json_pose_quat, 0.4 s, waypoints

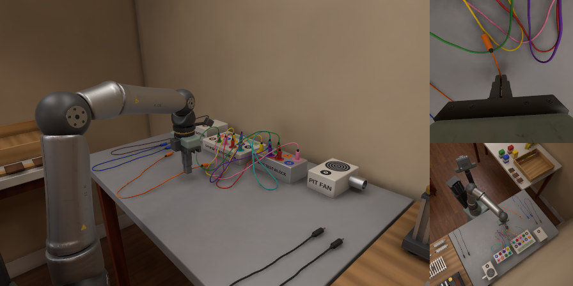R 466 47 37, 0 0 -100, -35 -94 0, 2. Base. Camera -184 -533 469, 76 54 -37, 57 -82 -3
{"arm": {"position": [0.466, 0.047, 0.037], "rotation": [0.001, 0.984, -0.178, 0.001], "gripper": 0.002}, "base": [0.000, 0.000, 0.000]}

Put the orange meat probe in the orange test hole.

{"arm": {"position": [0.423, 0.082, 0.030], "rotation": [-0.001, 0.974, -0.228, 0.000], "gripper": 0.000}}
